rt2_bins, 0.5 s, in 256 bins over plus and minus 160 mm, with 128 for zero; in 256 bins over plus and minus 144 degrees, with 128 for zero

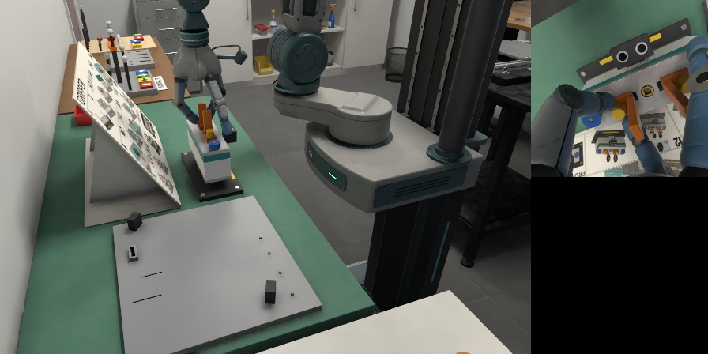R 400 -134 987, 1 -1 -100, 94 33 0, 18, tips 0 -19 157, 102 0 154, 0 18 157, -101 0 154. Base. Camera 576 738 1359, -30 -79 -53, -93 36 -1

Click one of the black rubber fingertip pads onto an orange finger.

0 128 128 159 128 128 128 221 128 127 129 139 128 120 128 128 128 117 128 120 128 128 128
